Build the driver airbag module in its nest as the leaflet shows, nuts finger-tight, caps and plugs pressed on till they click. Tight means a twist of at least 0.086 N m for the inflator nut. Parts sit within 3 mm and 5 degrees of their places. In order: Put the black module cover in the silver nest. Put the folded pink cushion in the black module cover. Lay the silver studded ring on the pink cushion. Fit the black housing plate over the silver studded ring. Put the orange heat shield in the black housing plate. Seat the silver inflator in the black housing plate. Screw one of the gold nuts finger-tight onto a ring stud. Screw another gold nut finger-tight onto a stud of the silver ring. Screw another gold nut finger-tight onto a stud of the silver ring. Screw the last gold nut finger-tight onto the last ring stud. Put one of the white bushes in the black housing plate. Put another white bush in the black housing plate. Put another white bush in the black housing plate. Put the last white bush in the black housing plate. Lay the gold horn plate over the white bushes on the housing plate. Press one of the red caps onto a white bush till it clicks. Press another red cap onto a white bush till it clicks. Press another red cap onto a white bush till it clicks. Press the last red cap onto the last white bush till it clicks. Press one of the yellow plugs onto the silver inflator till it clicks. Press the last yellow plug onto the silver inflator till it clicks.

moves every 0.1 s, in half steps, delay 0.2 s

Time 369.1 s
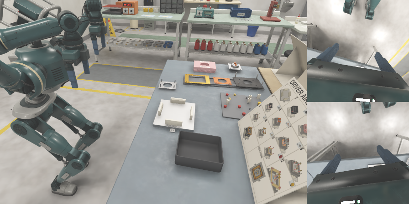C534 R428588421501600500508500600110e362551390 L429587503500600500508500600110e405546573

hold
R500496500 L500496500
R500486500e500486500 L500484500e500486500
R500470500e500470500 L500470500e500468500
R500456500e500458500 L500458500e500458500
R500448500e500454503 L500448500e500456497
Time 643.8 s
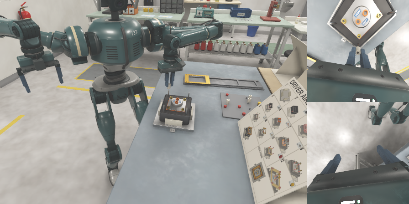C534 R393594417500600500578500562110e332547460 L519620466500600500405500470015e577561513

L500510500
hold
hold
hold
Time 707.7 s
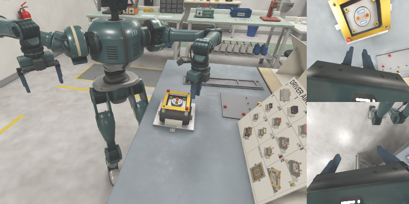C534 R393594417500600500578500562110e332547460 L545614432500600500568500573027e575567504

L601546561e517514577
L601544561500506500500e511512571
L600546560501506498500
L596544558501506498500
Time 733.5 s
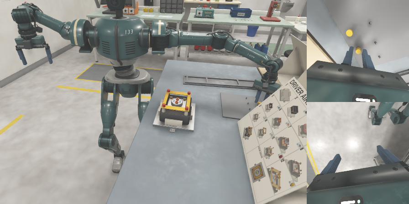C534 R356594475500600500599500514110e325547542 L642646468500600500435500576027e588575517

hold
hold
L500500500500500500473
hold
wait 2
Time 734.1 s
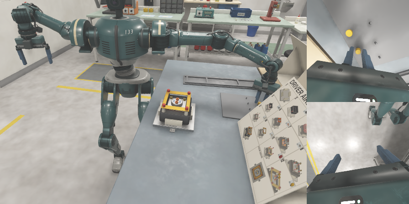C534 R356594475500600500599500514110e325547542 L642647468500600500435500576020e588575517

hold
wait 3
L500484500
L498464499
L491444499
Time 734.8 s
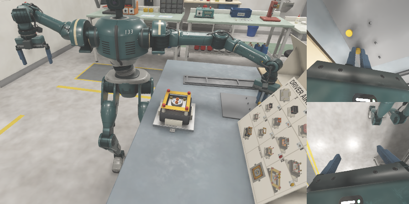C534 R356594475500600500599500514110e325547542 L642647468500600500435500576014e588575517

L480434498500498500500
L455444495
L431462491500496500500
L405474485500494500500
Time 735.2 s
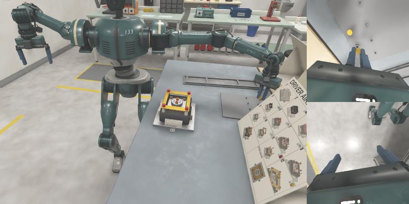C534 R356594475500600500599500514110e325547542 L640637468500600500435500576014e588574521

L389478484499494502500e496500548
L381480482499494502500e494504540
L377480480500494503500
L377480480502494501500
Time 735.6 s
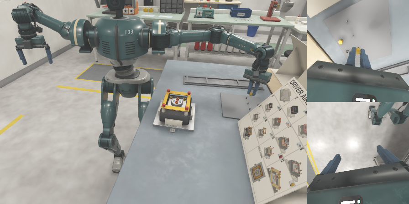C534 R356594475500600500599500514110e325547542 L622630465501600500432501574014e587572532

L376480482502494501500
L378482483500492503500
L374482481500492503500e504504483
L376480479500494503500e506508470
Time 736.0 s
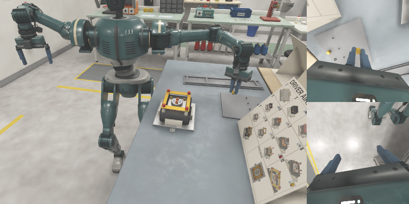C534 R356594475500600500599500514110e325547542 L597625461501600500429501571014e586572536

L376480479500494503500e506506460
L376480479500494503500e506504446
L377482480502494501500
L377480480500494500500
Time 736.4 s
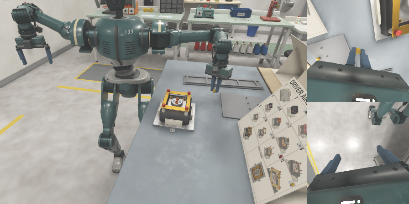C534 R356594475500600500599500514110e325547542 L571621457500600499426501567014e587573530

L381480482500494500500
L389484484500494503500
L405490485500494503500
L426510487
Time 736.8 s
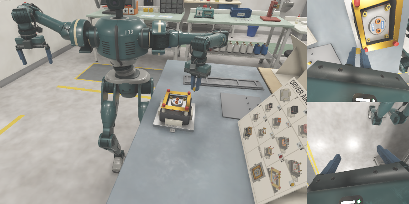C534 R356594475500600500599500514110e325547542 L549617453501600500423501564014e588573514

L446532489499496502500
L472538495
L491530499
L500516500500500500500
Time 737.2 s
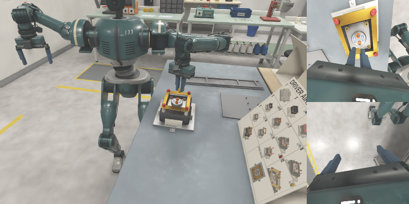C534 R356594475500600500599500514110e325547542 L530619450500600500421500561014e585574500

hold
hold
hold
hold
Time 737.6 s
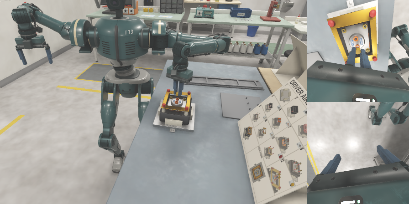C534 R356594475500600500599500514110e325547542 L528623450500600500421500561014e585575499

L501508498
L502514497e502496501
L501516498e503496502
L501514498
L500514500
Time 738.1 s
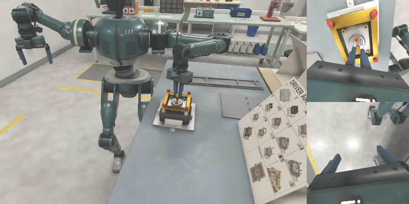C534 R356594475500600500599500514110e325547542 L529624450500600500421500561014e585575499

L500514500
L500518500
L500522500
L500522500
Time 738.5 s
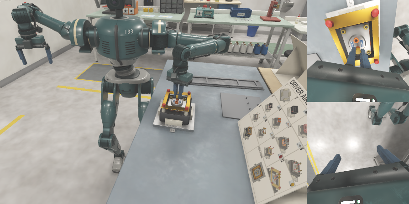C534 R356594475500600500599500514110e325547542 L529626450500600499421500561014e585575500

L500520500
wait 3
L500514500
L500508500
L499502502
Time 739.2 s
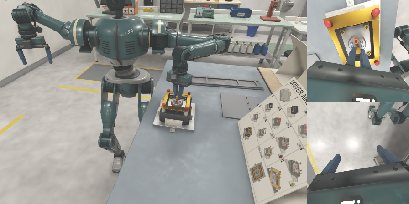C534 R356594475500600500599500514110e325547542 L529627450500600499421501561014e585575500

L499496502
hold
hold
L499496502500500500510
hold
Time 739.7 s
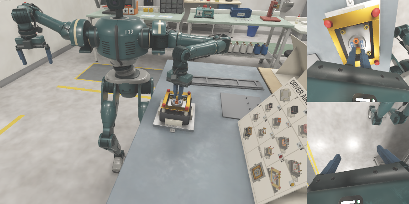C534 R356594474500600500599500514110e325547542 L529627450500600500421500561014e585575500

hold
hold
hold
hold
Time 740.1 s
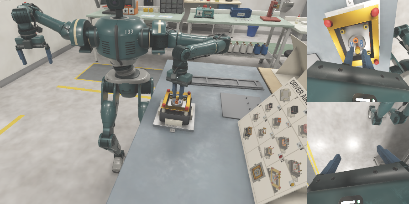C534 R356594475500600500599500514110e325547542 L528627450500600500421500561024e585575500

L500482500
L504464501
L524456500500504500500
L549460503500506500500
L577480505500510500500
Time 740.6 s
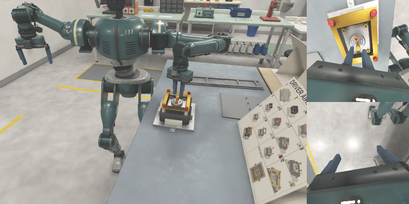C534 R356594475500600500599500514110e325547542 L529622450500600500421500561024e585575500

L599504506500512500500
L616520505501514498500
L626522505501516498500
L627522506500516500500e501498562
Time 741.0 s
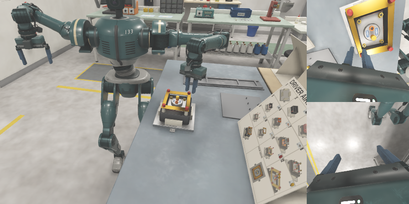C534 R356594475500600500599500514110e325547542 L546619451500600499425500567024e587573511

L627522506500516500500e500502552
L626522505500516500500
L627522503500516497500
L629524505500516497500
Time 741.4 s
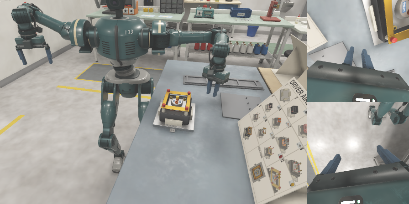C534 R356594475500600500599500514110e325547542 L573624452499600500434499575024e588573525

L627524506498518499500
L626524505500516500500
L627524503500516500500
L627524503501516498500
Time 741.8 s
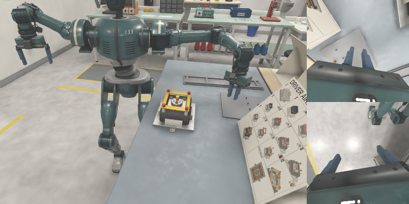C534 R356594475500600500599500514110e325547542 L600629453499600500443500582024e587572528

L623522503500516497500
L609520501498514499500
L595522500498512499500
L566528500500510497500
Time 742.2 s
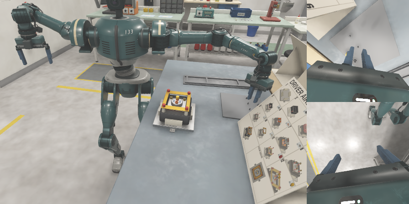C534 R356594475500600500599500514110e325547542 L626633455499600500452500588024e588573520

L543534498
L519540497500504500500
L505544496500502500500
L500538497
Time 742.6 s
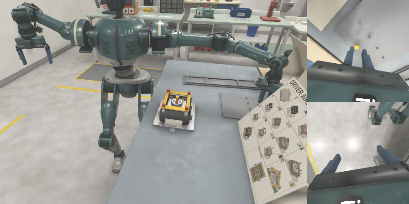C534 R356594475500600500599500514110e325547542 L639639455500600500457500590024e587575510

L500528497
L500516497
L500506500
hold
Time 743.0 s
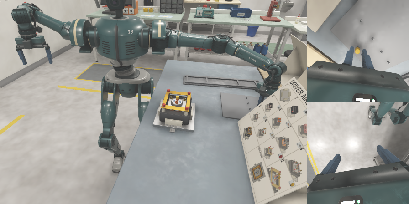C534 R356594475500600500599500514110e325547542 L639646455500600500458500591024e587577507

hold
hold
L498500499500500500476
hold
L500500500
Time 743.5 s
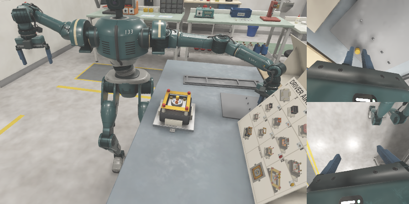C534 R356594475500600500599500514110e325547542 L639647455500600500458500591024e587577507

hold
hold
hold
L500482500
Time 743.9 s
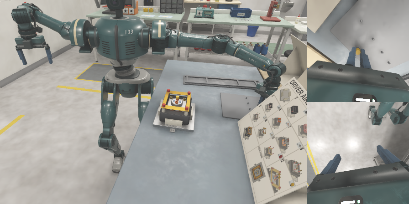C534 R356594475500600500599500514110e325547542 L639647455500600500458500591014e587577507

L497460500
L488440499500498500500
L472434498500496500500
L445446495500492500500
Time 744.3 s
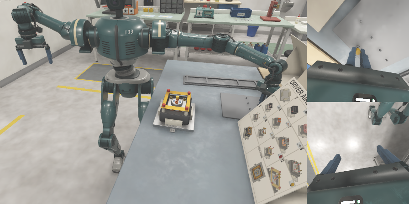C534 R356594475500600500599500514110e325547542 L638641455500600500458500591014e587576508

L417462493500490500500
Re500500500 L392474490502488501500e502496553
L375476486502486501500
L369478484500484503500
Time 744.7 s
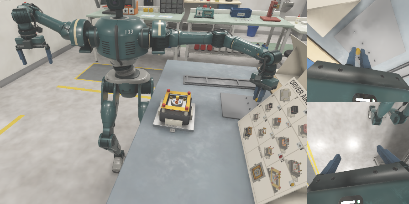C534 R356594475500600500599500514110e325547542 L625631453501600500452501588014e588573517

L368478486500484503500
L367478488500484503500
L368478486500484500500
L368480486502484501500
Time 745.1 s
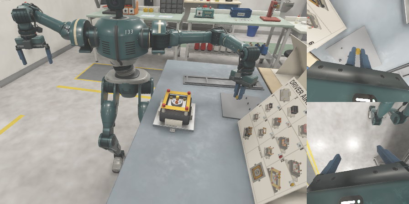C534 R356594475500600500599500514110e325547542 L598626450501600500443501582014e588573525

L367480485500484503500
L367480485500484503500
L367478485500484503500
L367478485500484503500
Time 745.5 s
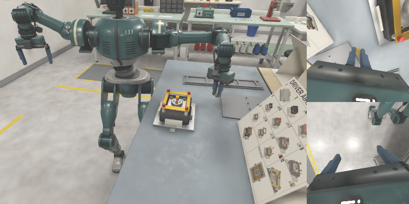C534 R356594475500600500599500514110e325547542 L571622447501600500434501575014e588572522

L371480485500484503500
Re500500500 L377480487502486501500e486498415
L390486489500488500500
L415504489500490500500
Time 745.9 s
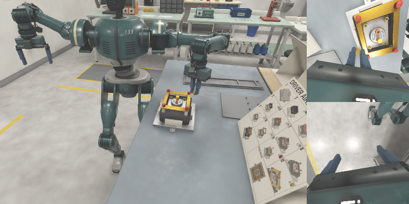C534 R356594475500600500599500514110e325547542 L544617445500600500426500567014e587574508

L437528492500492503500
L466536496
L488532499499498502500
L498520499
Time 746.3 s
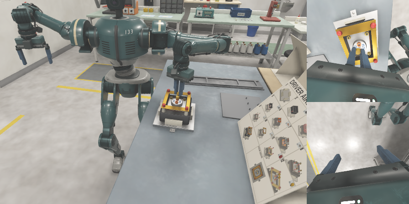C534 R356594475500600500599500514110e325547542 L528618443500600500422500562014e583573493

hold
L500500500
hold
hold
hold
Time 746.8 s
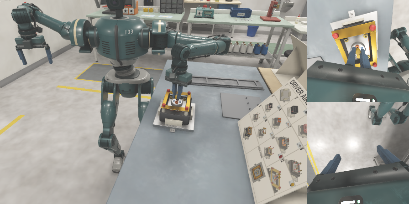C534 R356594475500600500599500514110e325547542 L527623443500600500421500561014e583574493

L503508500
L503514500
L503516500
L500514500
L500514500
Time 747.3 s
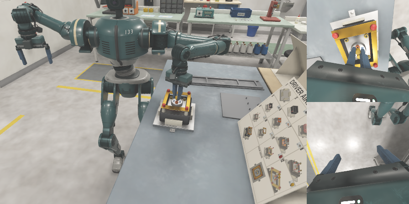C534 R356594475500600500599500514110e325547542 L527624443500600500421500561014e583575493

L500516500
L500518500
L500520500
L500522500
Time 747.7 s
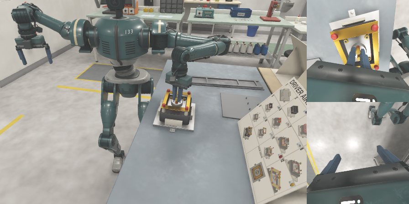C534 R356594475500600500599500514110e325547542 L527626443500600499421500561014e583575493

L500522500
L500518500
hold
hold
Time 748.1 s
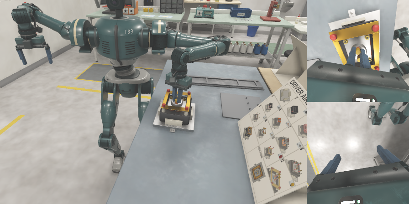C534 R356594475500600500599500514110e325547542 L527627443500600499421500561014e583576493

L500512500
L500508500
L500502500
L500496500
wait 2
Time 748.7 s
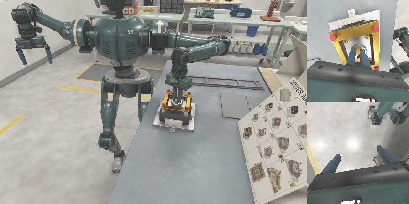C534 R356594475500600500599500514110e325547542 L527627443500600500421500561014e583576493

L500496500500500500510
hold
L499496502
hold
hold
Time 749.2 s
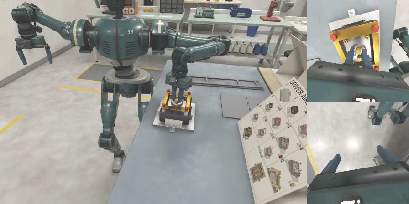C534 R356594475500600500599500514110e325547542 L527627443500600500421500561022e583576493

hold
L500482500500500500516
L500460500
L497430505
L492410511
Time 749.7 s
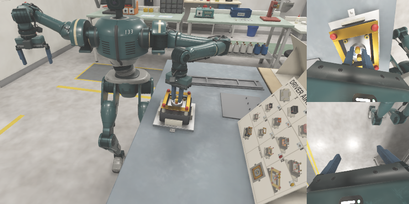C534 R356594475500600500599500514110e325547542 L527626443500600500421500561024e583575493

L487406518
L482416522
L483440520
L491462513e492482490
